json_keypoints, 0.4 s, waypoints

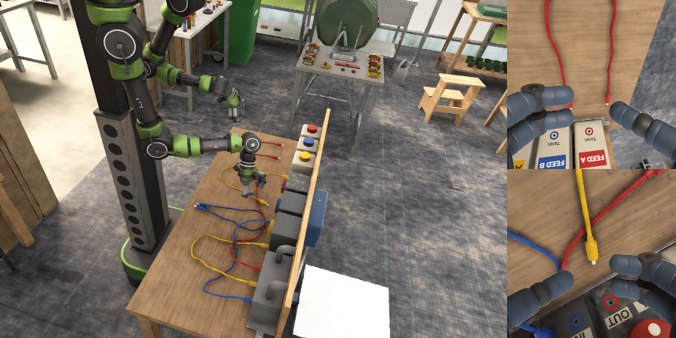R 487 -67 895, 34 17 -93, 32 90 28, 30, tips 0 -24 130, 12 23 131, -12 23 130. L 301 302 992, 35 12 -93, 9 98 16, 30, tips 0 24 129, 12 -23 130, -12 -23 131. Base. Camera 650 -1029 1895, -14 73 -67, 96 26 8
{"right": {"points": [446.1, -87.6, 1005.9, 478.8, -90.0, 887.8, 494.8, -44.9, 901.9], "thumb": [0.0, -23.8, 129.6], "index": [11.5, 23.2, 130.7], "middle": [-11.5, 23.1, 130.4]}, "left": {"points": [259.7, 287.4, 1103.4, 303.4, 326.0, 995.6, 299.2, 277.1, 987.8], "thumb": [0.0, 23.9, 129.4], "index": [11.5, -23.1, 130.2], "middle": [-11.5, -22.6, 130.6]}, "base": [0.0, 0.0, 0.000]}

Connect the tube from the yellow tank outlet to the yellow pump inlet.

{"right": {"points": [468.2, -74.3, 978.4, 498.5, -81.9, 860.6, 511.4, -42.3, 869.0], "thumb": [0.0, -20.5, 128.5], "index": [11.5, 21.1, 129.6], "middle": [-11.5, 21.1, 130.3]}, "left": {"points": [259.4, 287.4, 1103.4, 303.3, 326.1, 995.7, 299.0, 277.0, 987.9], "thumb": [0.0, 23.3, 128.6], "index": [11.5, -23.2, 130.0], "middle": [-11.5, -23.6, 130.7]}, "base": [0.2, 0.0, 0.000]}
